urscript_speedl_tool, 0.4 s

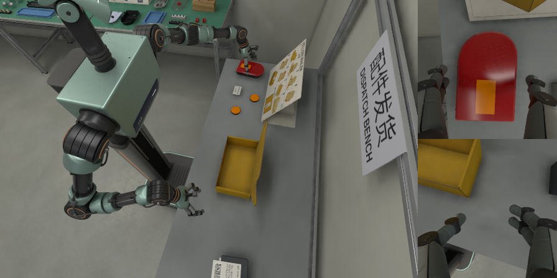R -127 937 199, 50 87 4, 8 0 -100, 72, tips 0 -45 145, 12 44 147, -12 44 147. L 189 1017 1086, 35 93 -15, -38 0 -93, 126, tips 0 75 146, 12 -74 147, -12 -74 147. Base. Camera 1076, -8 88 47, 100 9 0

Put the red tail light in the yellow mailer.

speedl(in_tool([0.000, 0.000, 0.000, 0.00, 0.00, 0.00]), a=5) # right
rq_move(108) # right
set_thumb([0.000, 0.000, 0.000]) # right
set_index([0.000, 0.000, 0.000]) # right
set_middle([0.000, 0.000, 0.000]) # right
speedl(in_tool([-0.023, 0.000, 0.058, 0.00, 0.00, 0.00]), a=5) # left
rq_move(0) # left
set_thumb([0.000, 0.000, 0.000]) # left
set_index([0.000, 0.000, 0.000]) # left
set_middle([0.000, 0.000, 0.000]) # left
set_base([0.000, 0.000, 0.000])
